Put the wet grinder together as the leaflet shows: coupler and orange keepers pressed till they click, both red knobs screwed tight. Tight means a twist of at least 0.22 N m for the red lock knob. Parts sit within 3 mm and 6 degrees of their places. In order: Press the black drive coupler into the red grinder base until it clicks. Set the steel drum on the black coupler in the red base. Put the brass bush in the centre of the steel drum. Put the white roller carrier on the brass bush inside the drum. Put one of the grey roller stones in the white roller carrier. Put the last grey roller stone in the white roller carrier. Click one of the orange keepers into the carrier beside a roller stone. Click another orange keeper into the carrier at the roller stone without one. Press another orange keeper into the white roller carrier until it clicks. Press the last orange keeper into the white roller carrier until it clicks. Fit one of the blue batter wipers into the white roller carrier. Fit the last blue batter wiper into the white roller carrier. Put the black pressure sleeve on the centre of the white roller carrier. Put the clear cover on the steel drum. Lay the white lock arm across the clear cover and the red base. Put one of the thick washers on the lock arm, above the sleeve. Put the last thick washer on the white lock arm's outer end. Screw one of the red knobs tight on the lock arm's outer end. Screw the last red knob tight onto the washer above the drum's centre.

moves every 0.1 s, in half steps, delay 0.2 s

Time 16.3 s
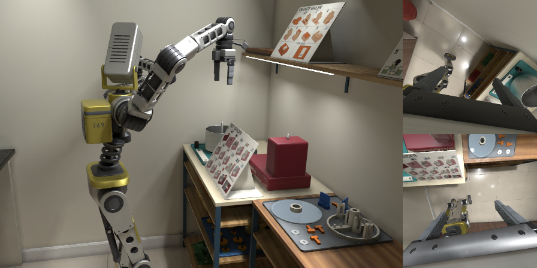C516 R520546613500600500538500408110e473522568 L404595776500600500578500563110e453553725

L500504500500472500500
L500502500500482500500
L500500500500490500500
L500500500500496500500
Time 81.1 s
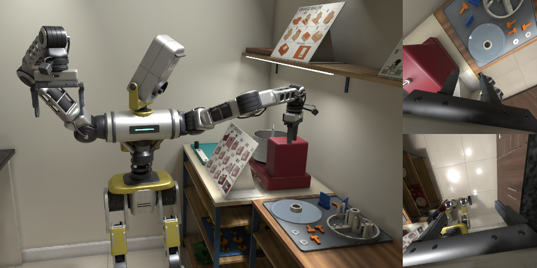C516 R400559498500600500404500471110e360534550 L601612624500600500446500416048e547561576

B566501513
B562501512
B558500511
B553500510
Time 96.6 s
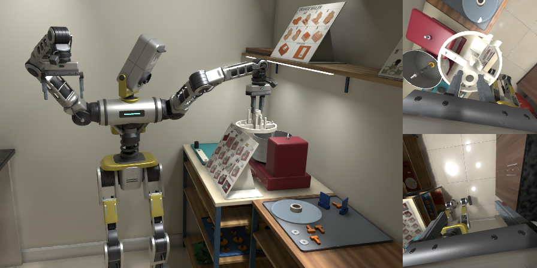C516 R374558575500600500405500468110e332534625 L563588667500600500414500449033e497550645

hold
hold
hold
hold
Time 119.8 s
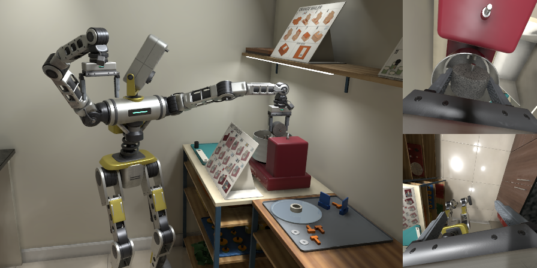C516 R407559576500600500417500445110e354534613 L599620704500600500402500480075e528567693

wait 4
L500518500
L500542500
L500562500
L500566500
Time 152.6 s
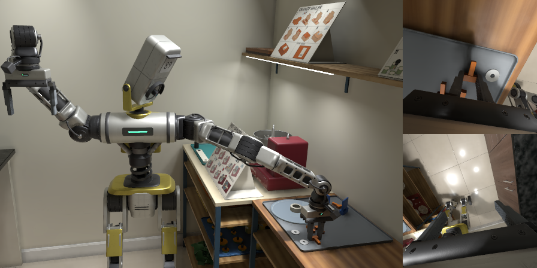C516 R376558508500600500401500490110e346534566 L608682550500600500402500479027e543596554

L495424536500504500500
L493412550500506500500
L493404559502506499500
L493400563502508499500
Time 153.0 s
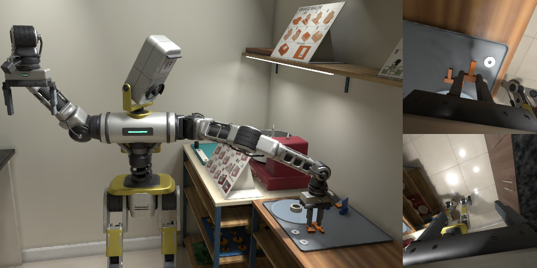C516 R376558508500600500401500490110e346534566 L607666557500600500402500481027e540583552

L491398564500508500500
L490400565501508502500
L490402567501508502500
L492402566501508502500
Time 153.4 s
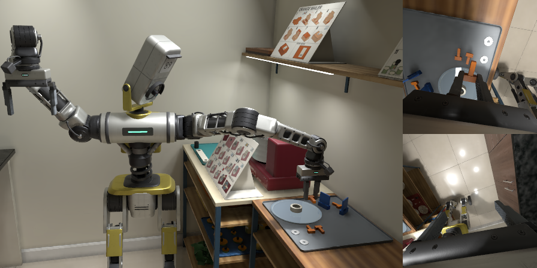C516 R376558508500600500401500490110e346534566 L605645570501600500401501487027e537568555

L491402569500506500500
L490406567500506500500
L491410564501506502500
L494422556503506501500
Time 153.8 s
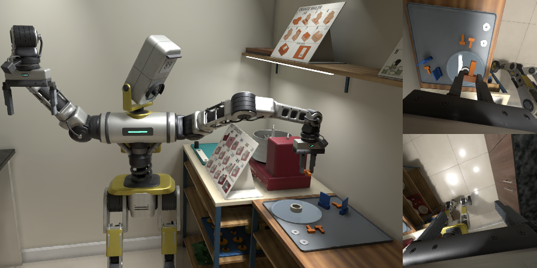C516 R376558508500600500401500490110e346534566 L603624585501600499400501492027e536556560

L494438547502504499500
L494454534500504500500
L497466526
L499478516
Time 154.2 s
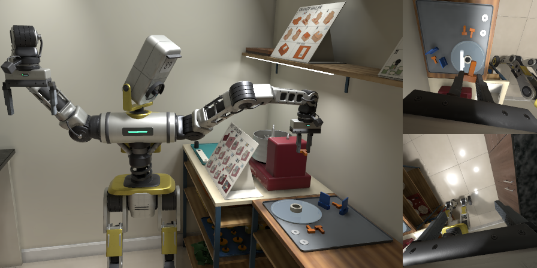C516 R376558508500600500401500490110e346534566 L601610595501600500400501496027e535549566

L500488509
L500494504
hold
hold
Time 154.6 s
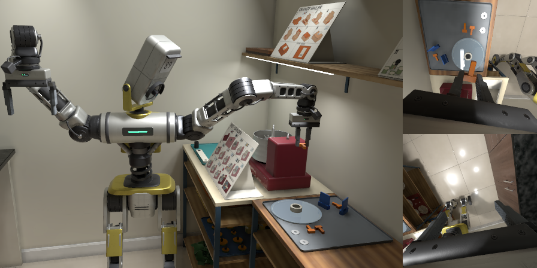C516 R376558508500600500401500490110e346534566 L601606598501600500400501496027e536548567

hold
B497500504
B489500516
B477499533
R503498505 L501500506 B466498548
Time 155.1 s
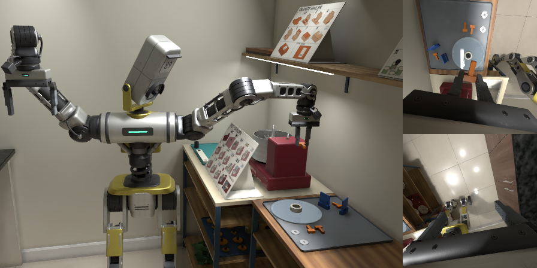C516 R378559508500600500401500488110e347534566 L601606602501600500400501494027e536548571

L500500509 B458498560
R501498502 B453498567
L501500502 B452497569
B454497566
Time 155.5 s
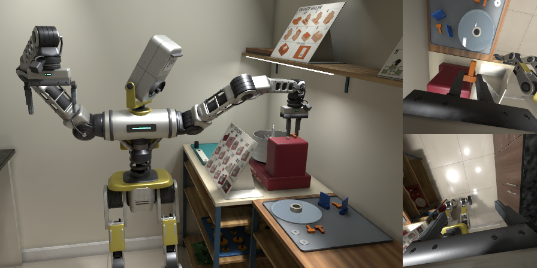C516 R394559516500600500404500472110e354534568 L598607647500600500403500478027e539548605

B459498559
R500502498 B468498547
B479499531
R500502496 L499500494 B491500514
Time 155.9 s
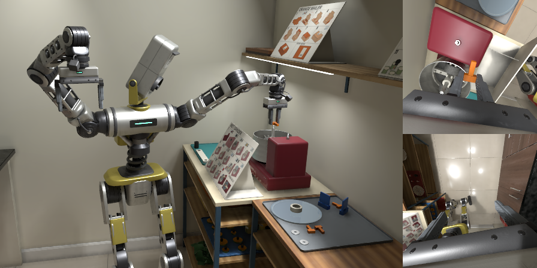C516 R408558529500600500411500455110e360534572 L587607693501600499408500461027e536548641

R498502494 L501500492
hold
hold
hold
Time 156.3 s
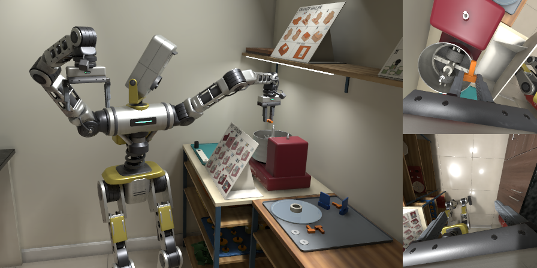C516 R410559530500600500412500453110e360534573 L585607698501600500409500459027e535548645

hold
hold
hold
hold
L503498520508500503500
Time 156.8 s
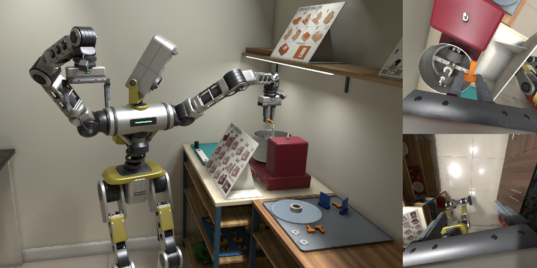C516 R410558530500600500412500453110e360534573 L585607698501600500409500459027e535548645

L509496541521498509500
L515494565531498516500
L518494581539496519500
L519496595546496521500
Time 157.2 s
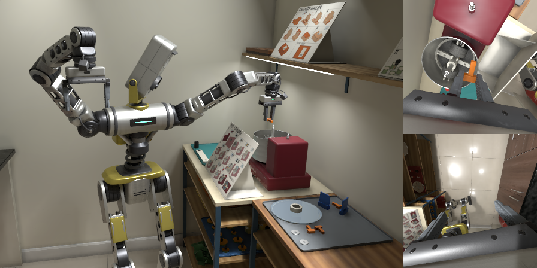C516 R410558530500600500412500453110e360534573 L586606706494599513409500458027e539553647

L519500595550496523500
L515512579546498523500
L512524559537498517500
L506530534527498512500
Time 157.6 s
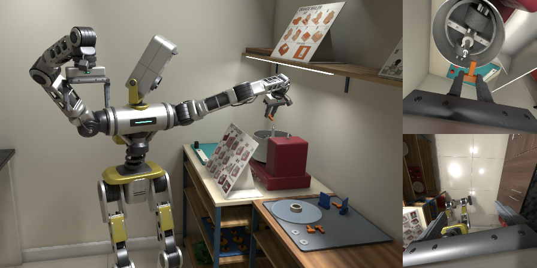C516 R410558530500600500412500453110e360534573 L590606725478587544411500455027e548566654

L501530516519498509500
L500524504510500505500
L500516500
L503506490496500496500
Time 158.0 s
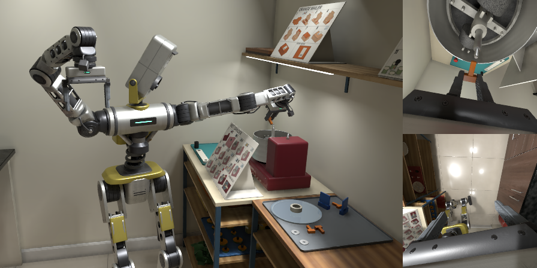C516 R410558530500600500412500453110e360534573 L591612730471577557411500454027e550575654

L509500479485500493500
L511494479473500486500
L509490483463500481500
L511488481456500477500
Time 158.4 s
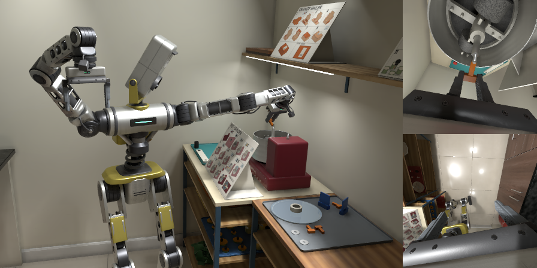C516 R410558530500600500412500453110e360534573 L592613727475584549411500454028e550571655

L513488479454500477500
L512490477454502477500
L510492477456502477508
L505490486465500480500
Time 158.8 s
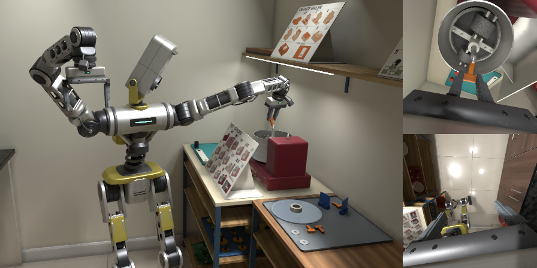C516 R410558530500600500412500453110e360534573 L594610723490598520411500454028e546560664

L503484492473500488500
L505476486486510495500
L510470471498520498500
L513476455514530503500
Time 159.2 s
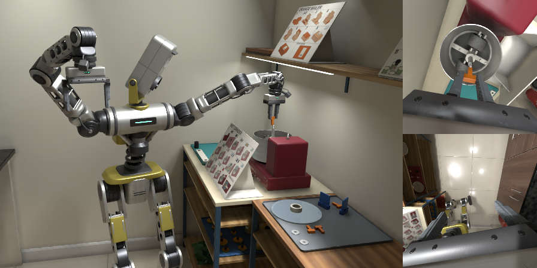C516 R410558530500600500412500453110e360534573 L595607721500600500410500457028e544555670

L513498451527534508500
L510534465525526510500
L505560484515514507500
L502560496506504502500
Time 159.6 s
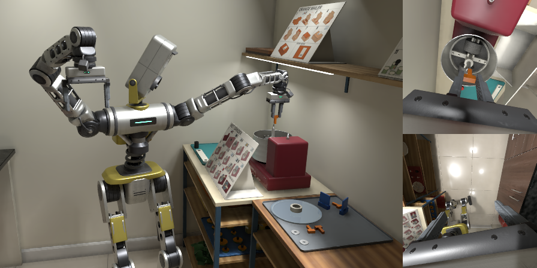C516 R410559530500600500412500453110e360534573 L598607711497599514403500477028e544556658

L502546498
L500532500
L498522502
L500510500
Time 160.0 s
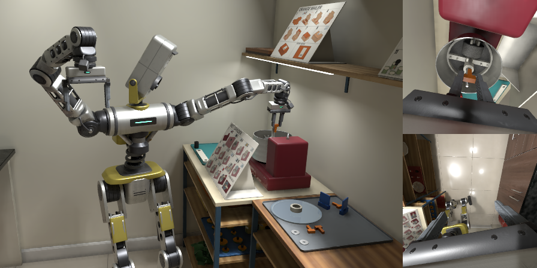C516 R410558530500600500412500453110e360534573 L598617711496598517402500479028e545560655

hold
hold
hold
hold
hold
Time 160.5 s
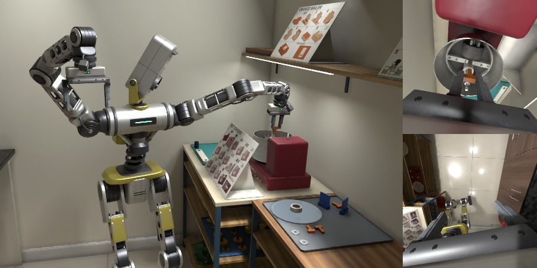C516 R410558530500600500412500453110e360534573 L598618711496598517402500479028e545560655

hold
hold
L502500498
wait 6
L500504502494500498490
L500508502488500497500
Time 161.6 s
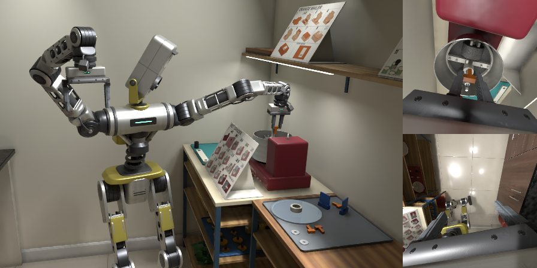C516 R410558530500600500412500453110e360534573 L598618711496598517402500479028e545560655

L498520502486502497500
L500530500488502497500
L500536500492500499500
L500536500
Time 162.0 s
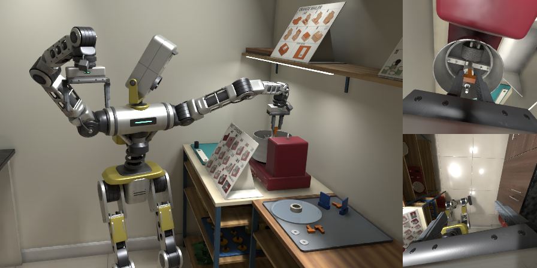C516 R410558530500600500412500453110e360534573 L598621711498600509402500479027e546559659

L500530502
L500524500
L500524500
L500528498
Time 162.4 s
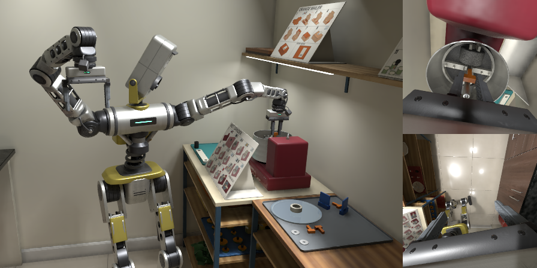C516 R410558530500600500412500453110e360534573 L598628711498600507402500479027e547562659

L500530500
L500528500
L500526500
L500522500
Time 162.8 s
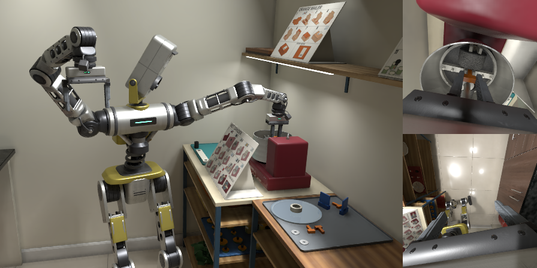C516 R410558530500600500412500453110e360534573 L598634711498600507402500479027e548564659

L500520500
L500526500
hold
L500524502
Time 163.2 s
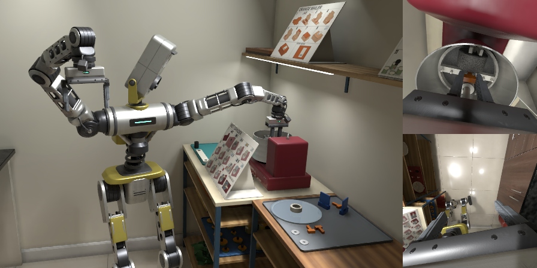C516 R409559530500600500412500453110e360534573 L598636711499600508402501480027e548564659

L500518502
L500512502
L500508502
L500504502
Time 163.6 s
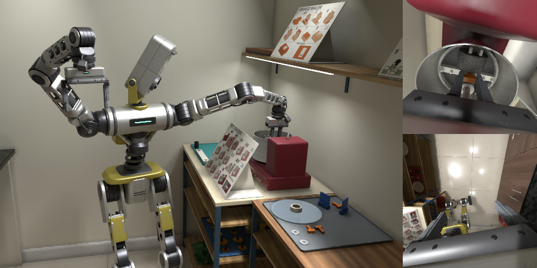C516 R409559530500600500412500453110e360534573 L598636711499600507402500479027e548564659

L500502502
hold
hold
L500502500500500500510
L500502500500500500509
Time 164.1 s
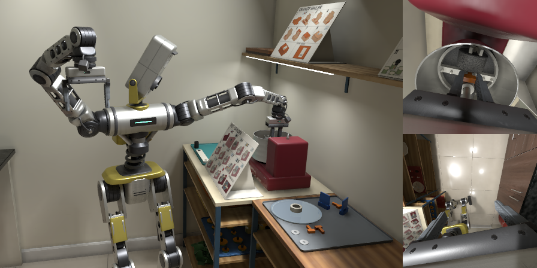C516 R410558530500600500412500453110e360534573 L598636711499600507402500479027e548564659

hold
hold
hold
hold
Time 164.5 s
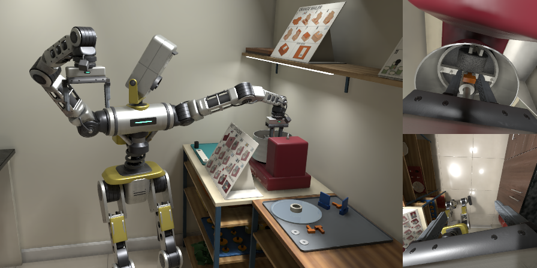C516 R410558530500600500412500453110e360534573 L598636711499600507402500479036e548564659

L500480500
L500460496
L503438484500504500500
L506424470498508500500
L509410457498512500500
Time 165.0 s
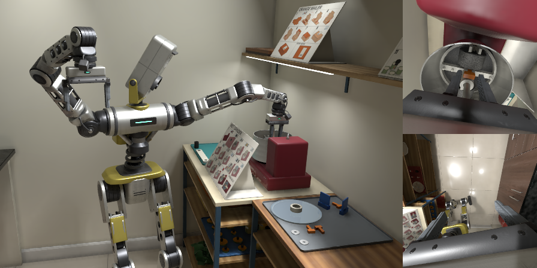C516 R410558530500600500412500453110e360534573 L598629710499600507402500480036e546561658

L510406445498514500500
L511416429496520500500
L514436415494524500500
L517472403494526500500
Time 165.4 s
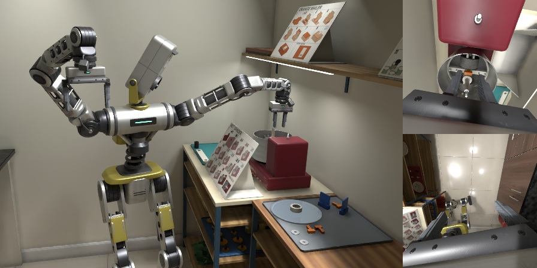C516 R410558530500600500412500453110e360534573 L600610698500600505400500491036e542554654

L519506398496524500500
L516526413496518500500
L511532431496512500500
L509528451498508500500
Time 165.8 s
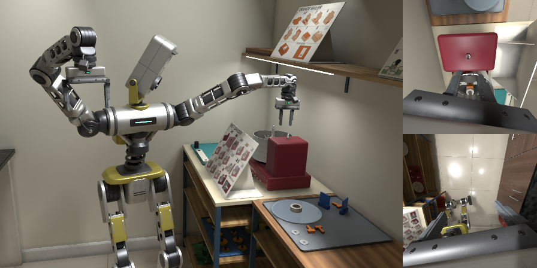C516 R410558530500600500412500453110e360534573 L604609678500600502400500508036e539553645

L508520465
L504514478498502500500
L503508486498502498500
L502504494
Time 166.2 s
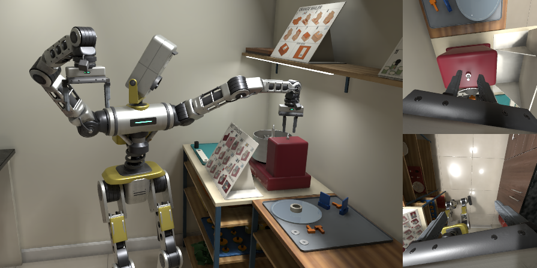C516 R410558530500600500412500453110e360534573 L605613670500600501401500512036e539556642

L500502498
hold
hold
B501500499
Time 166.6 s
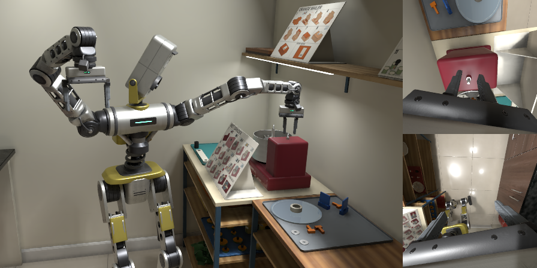C516 R410558530500600500412500453110e360534573 L606614669501600500401500513036e539556641

B508500490
B520500474
R500502496 L502500494 B534499457
L501500490 B545498444
B551497436
